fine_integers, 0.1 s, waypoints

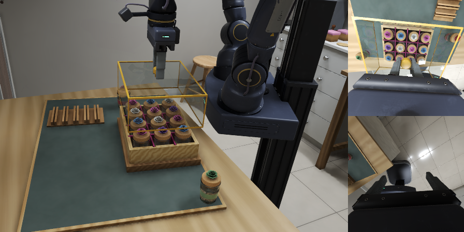R 414 -164 1124, 0 0 -100, 0 -100 0, 110. L 332 395 1088, 0 0 -100, 30 -95 0, 27. Base. Camera 266 1158 1384, 2 -87 -48, -100 -6 7
41390,-16438,112392,31415,-10,-37,11000,33190,39471,108818,-31030,-4817,-62,2707,0,0,0

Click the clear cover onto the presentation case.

41438,-16480,112361,31418,-10,-16,11000,33027,39289,106968,-31046,-4699,-75,0,5,-9,-4
